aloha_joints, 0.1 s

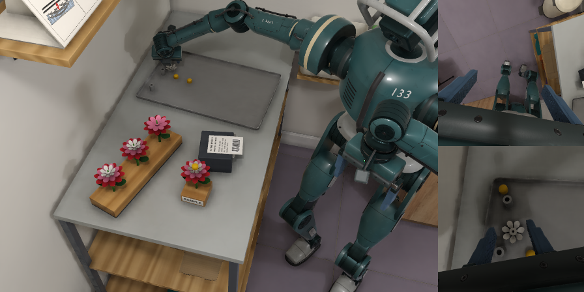R joints 31 84 -67 44 75 -66 -74, 166 -829 55, -41 -40 -82, -70 71 0, 52. L joints 112 38 -77 104 -66 110 -108, 390 147 400, 0 0 -100, 0 -100 0, 110. Torso joints 423. Base. Camera 997 346 1197, -44 -47 -76, -73 68 0
[1.949, 0.671, -1.350, 1.814, -1.151, 1.922, -1.887, 1.00, 0.542, 1.466, -1.172, 0.767, 1.310, -1.157, -1.296, 0.47, 0.423, 0.000, 0.000, 0.000]

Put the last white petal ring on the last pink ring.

[1.949, 0.670, -1.350, 1.814, -1.151, 1.922, -1.887, 1.00, 0.541, 1.454, -1.172, 0.747, 1.312, -1.155, -1.298, 0.44, 0.423, 0.000, 0.000, 0.000]
